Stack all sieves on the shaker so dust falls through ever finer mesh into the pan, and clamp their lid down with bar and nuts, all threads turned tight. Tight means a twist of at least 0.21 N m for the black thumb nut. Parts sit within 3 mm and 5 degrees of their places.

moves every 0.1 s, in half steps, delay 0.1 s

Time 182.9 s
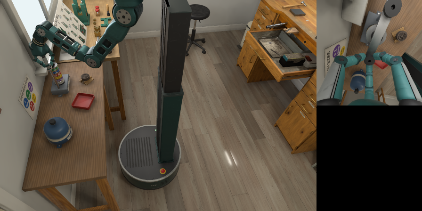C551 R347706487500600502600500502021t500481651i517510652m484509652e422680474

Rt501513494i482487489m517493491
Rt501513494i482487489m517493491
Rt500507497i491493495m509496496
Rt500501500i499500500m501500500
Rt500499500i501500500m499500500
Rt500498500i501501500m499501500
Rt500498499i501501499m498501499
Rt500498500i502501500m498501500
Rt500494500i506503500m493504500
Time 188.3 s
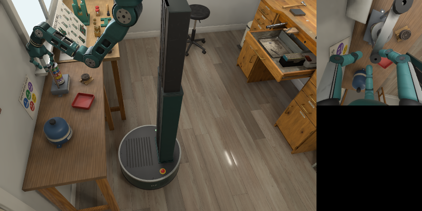C551 R347706483500600500600500503043t500472653i530517653m476514652e423681472

R527500519i495497499
R516502535i499500500
R502502542
R492502546t500505499
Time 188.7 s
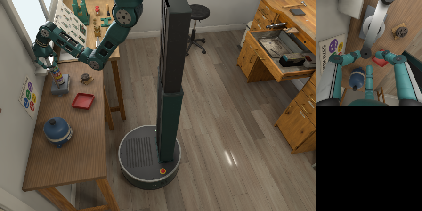C551 R352706485499600500600501504042t500468654i523513652m476514653e425682474

R484502537t500507498i501501500
R473498521t500507498
R466498500t500501500
R463500482
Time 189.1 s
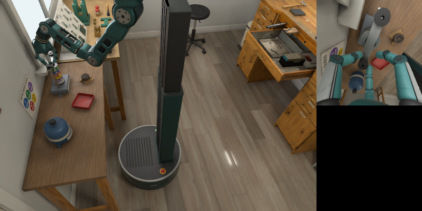C551 R348706493500600500600500503040t500473652i524514652m475515653e422679477

R464500472m505497498
R474502467t500499500m508495497
R492502466m507496497
R514500467m502499500
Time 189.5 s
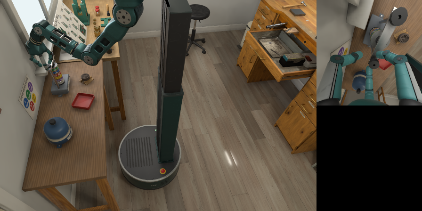C551 R342707487500600500600500503039t500472653i524514652m476514652e418677474

R531498474m499500501
R541500480
R542500490i493496498
R534500506i492495498
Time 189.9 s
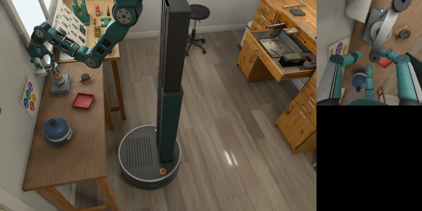C551 R347706483500600500600500503044t500472652i530517654m476514653e422680473

R523502525i497498499
R510502538i499500500
R500502544
R490502545t500506499i501501501
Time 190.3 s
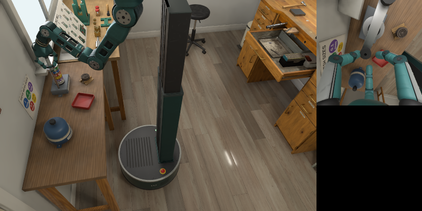C551 R351706487499600500600501504043t500466654i523513652m476514653e425682475

R480500533t500508498i501501500
R469498514
R464500494t500501500
R463500478t500499500m502499499
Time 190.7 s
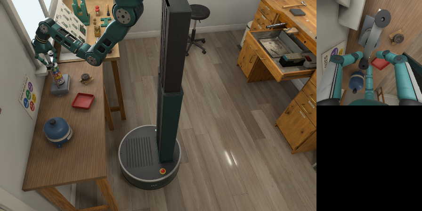C551 R347706493501600500600499503042t500474652i524514652m472516654e420678477

R466500470m507496498
R478502467t500499500m508495497
R500502466
R520500469m501500500
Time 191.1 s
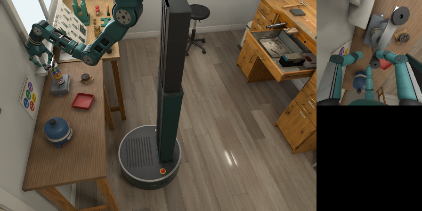C551 R342707486500600500600500503039t500472652i524514652m476514652e419677474

R535498476
R543500482i495497499m499501501
R534500490i492495498
R514500501i493496498
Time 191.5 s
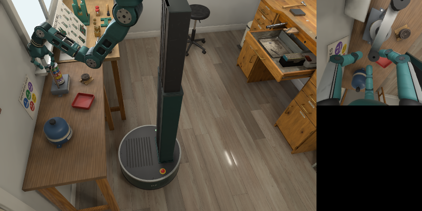C551 R349706483499600500600501503041t500472652i527516653m476514652e423681472

R503502510i498499500
Ri501500500
hold
hold
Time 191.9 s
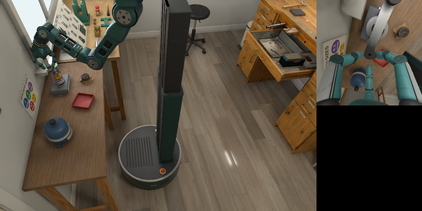C551 R349707484500600500600500503039t500472652i523513652m476514652e424681473

hold
hold
hold
R498502500
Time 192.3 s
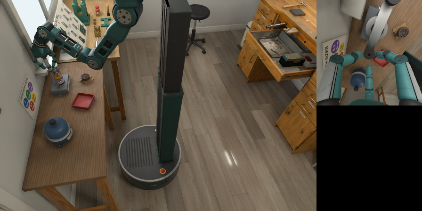C551 R350706483500600500600500503039t500472652i524514652m476514652e424681473

hold
hold
hold
R511498521
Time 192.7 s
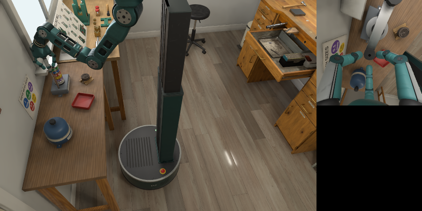C551 R349707484500600500600500503039t500472652i524514652m476514652e424681473

R516500543
R502500544
R486502537
R471500520t500505499
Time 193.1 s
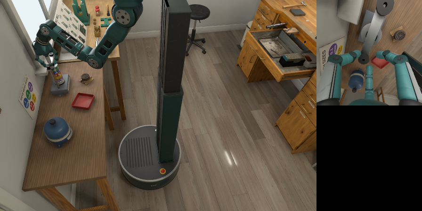C551 R350707490500600500600500503042t500468653i524514652m476514652e424681476

R464498500t500501500
R463498482
R466500472
R478502467m508495498
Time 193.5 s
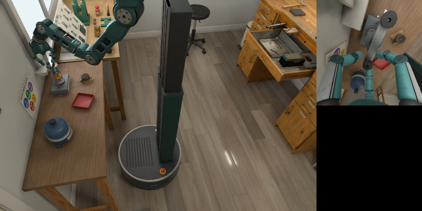C551 R345706491500600500600500503044t500472652i524514652m469518654e419677477

R496500466m506496498
R516498469m502499499
R531498472m499500500
R541500480i495497499
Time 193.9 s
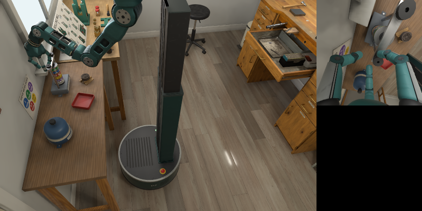C551 R343706484500600500600500503043t500472652i530517654m477513652e420679473

R541500490i492495499
R532502508i492495498
R523502527i497498499
R508500538i501500500
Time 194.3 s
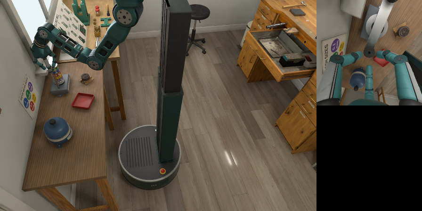C551 R351706483499600500600501503039t500472652i524514653m476514652e425682473

R498502544
R488502543
R480500533t500507498
R469498514
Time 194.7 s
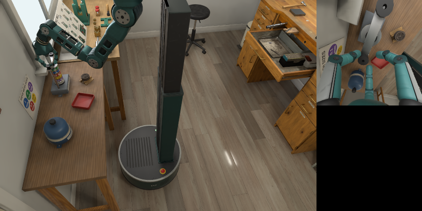C551 R349707491500600500600500503040t500471653i524514652m476514652e423680477

R464498492t500501500
R463498476t500499500
R466502470m507496498
R482502467t500499500m508495498
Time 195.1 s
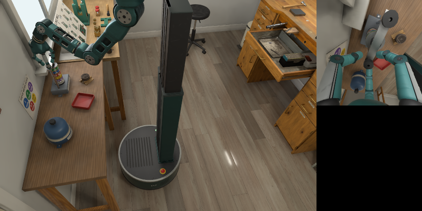C551 R344706489500600500600500503043t500472652i524514652m471517653e418677476

R504500466m504498499
R522498471m501500500
R537500474m499501500
R543502482i494496498
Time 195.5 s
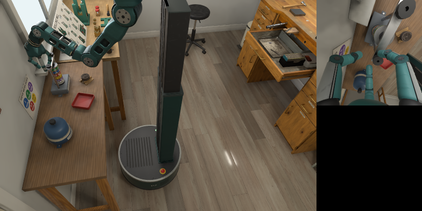C551 R344706484500600500600500503044t500472652i531518654m477513652e421680473

R538500496i491495497
R529500514i493496498
R520502531i499499500
R504502540
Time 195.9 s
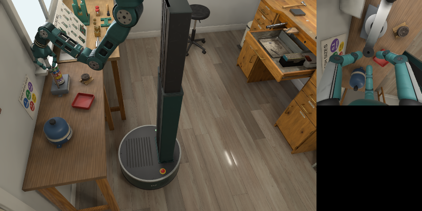C551 R351706483499600500600501503039t500472652i523513652m476514652e425682473

R494502546i502501501
R486502541t500507499
R475500527
R466498506
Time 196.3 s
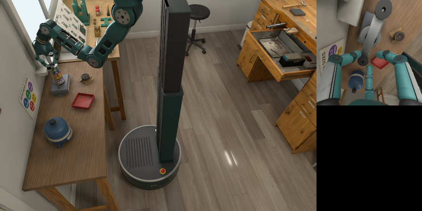C551 R350707491500600500600500503040t500470653i524514652m476514652e424681477

R463498488t500499500
R465500474t500499500
R470502468m508495499
R488500467m508496499
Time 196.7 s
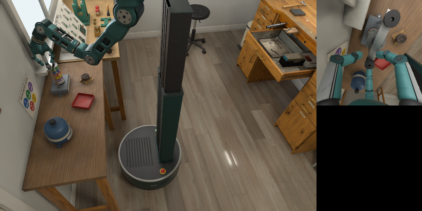C551 R343706489500600500600500503042t500472653i524514653m472516653e418677476

R510500467m503498500
R527498473m499500500
R539500476
R541502486i493496498
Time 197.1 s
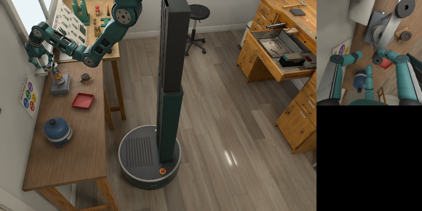C551 R345706484500600500600500503044t500472653i531518654m476514653e421680473

R536502500i491495498
R525500521i495497499
R516502535i499500500
R502502542
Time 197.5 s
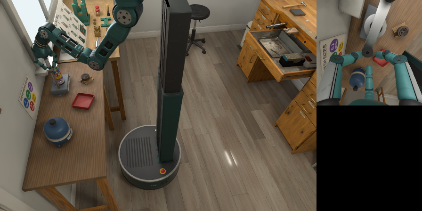C551 R352706484499600500600501503039t500471653i523513652m475514653e425682473

R492502544
R484502537t500507498i501501500
R473498521t500506498
R466498498t500501500
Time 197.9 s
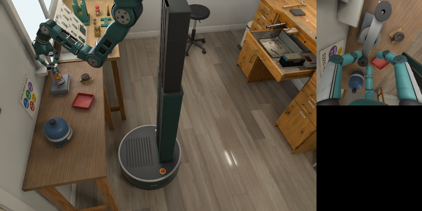C551 R349707492500600500600500503040t500471653i524514652m475514653e423680477

R463500482
R464500472m505497499
R476502467m508496498
R496500466
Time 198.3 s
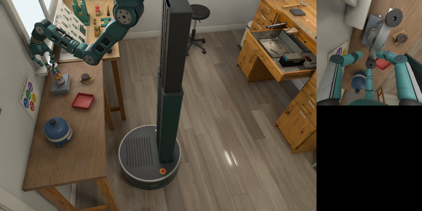C551 R343706489500600500600500503043t500472653i524514652m471516654e419677476

R514500467m502499499
R531498474m499500500
R541500478
R540500490i492495498
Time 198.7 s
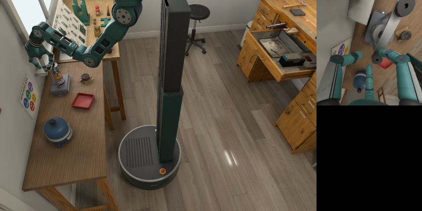C551 R346706484500600500600500503044t500472653i531518654m476514652e422680473

R534500506i491495498
R523502525i497498499
R512502537i501500500
R498502544
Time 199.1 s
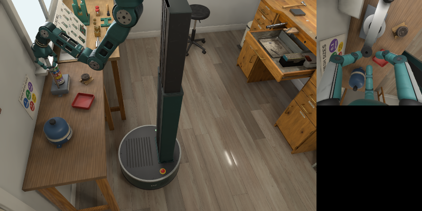C551 R352706484499600500600501503039t500471653i523513652m476514652e425682473

R490502547
R492502532t500507498
R492500508t500505498
R494498494t500501499
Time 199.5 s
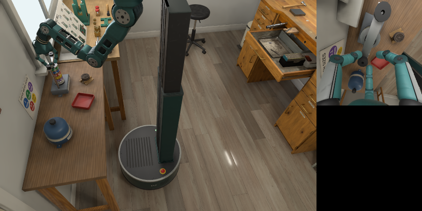C551 R350707492500600500600500503039t500472652i524514652m476514652e423680477

Rt500499500
hold
hold
hold
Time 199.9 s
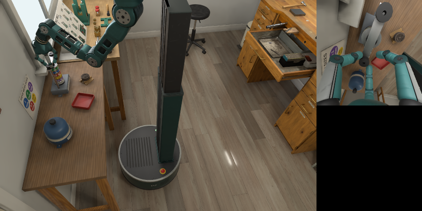C551 R349706491500600500600500503039t500472652i524514652m476514652e423680476

hold
hold
R502500500
hold
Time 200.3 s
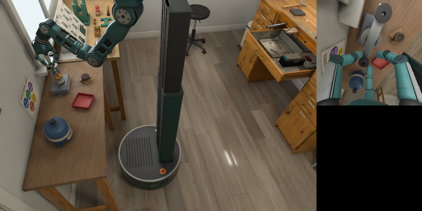C551 R349706491500600500600500503040t500472652i524514652m476514652e423680476

hold
hold
R478500501
R458500498
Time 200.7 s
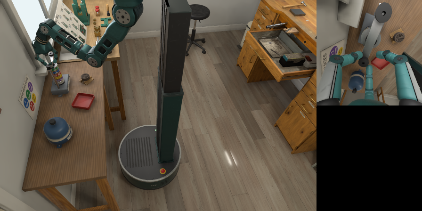C551 R349707491500600500600500503040t500472652i524514652m476514652e422680477

R461498486
R473498477
R499502480m506496498
R521502489500498500500m504498499
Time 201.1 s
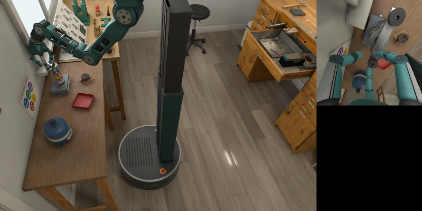C551 R343706488500600500600500503041t500472652i524514652m474515653e419678475

R528498499500490500500m501499500
R522498503500480500500
R510500503500462500500
R502502502500444500500
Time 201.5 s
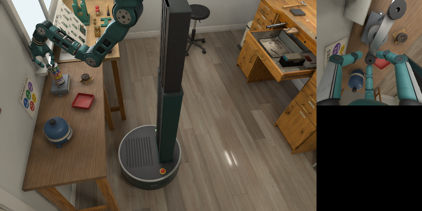C551 R348706487500600500599500514039t500472652i524514652m476514652e421679476

R498502500500430498500
R498500500500420498500
R500500502498416500500
R500500500498416500500
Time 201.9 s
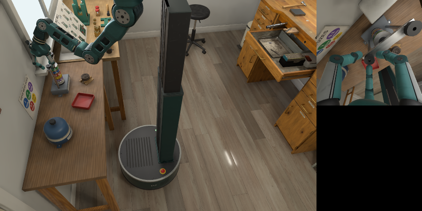C551 R347707487501600501582499558040t500472652i524514652m476514652e419677480

R500500500498424500500
R498500500500438500500
R498500500500456500500
R500500500500472500500
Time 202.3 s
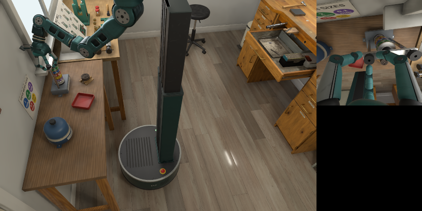C551 R347707488500600500538500592040t500472652i524514652m476514652e413670483

R502498500500486500500
hold
R500500500
hold
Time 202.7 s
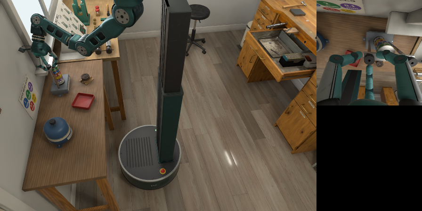C551 R348707487500600500525500597040t500472652i524514652m476514652e412669484

Rt500502500i498499500m502499500
Rt500504500i496498500m504498500
hold
Rt500504500i496498500m504498500
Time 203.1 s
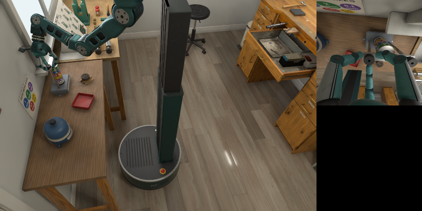C551 R347707487500600500525500597034t500474652i522513652m478513652e411669484

Rt500504500i496498500m504498500
Rt500504500i496498500m504498500
Rt500504500i496498500m504498500
Rt500504500i496498500m504498500
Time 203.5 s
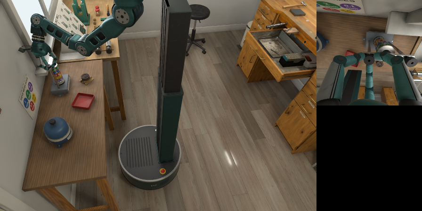C551 R347707487500600500525500597025t500479652i518511653m482510653e411669484

Rt500503499i495497498m505497498
Rt500512494i484491491m516491491
Rt500520489i475485483m526485483
Rt500522487i472484480m528484480
Rt500521488i473485482
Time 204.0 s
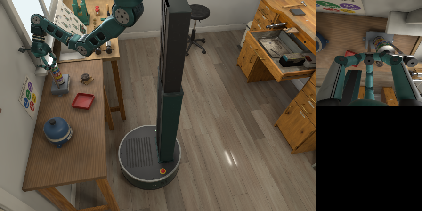C551 R347707488500600500526500597020t500481652i516509652m484509652e412669484

R500498498500508500500m526485481
R500498498500520500500
R500498498500540500500m526485482
R500498498500558500500
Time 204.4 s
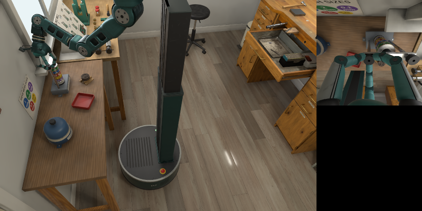C551 R347707488500600500541500591020t500481651i516509651m485509652e413671483

R500498498500572500500
R500498498500580502500
R500498498500586502500
R500498500502586500500
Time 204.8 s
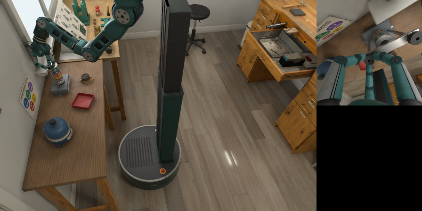C551 R348707488500600500579500561020t500481651i516509651m485509652e418676481

R498498500502578500500
R498498500502566502500
R498498500500550502500
R500498502500532500500
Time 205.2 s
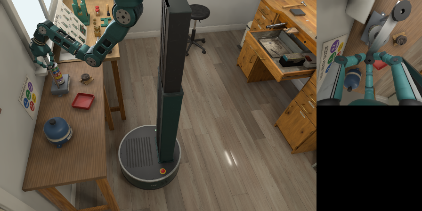C551 R347707487500600500599500513020t500482651i517510652m485508651e422679476

R502498504500516500500
hold
hold
Rt500515493i479487487m519488488
Rt500505498i492495497m507496497
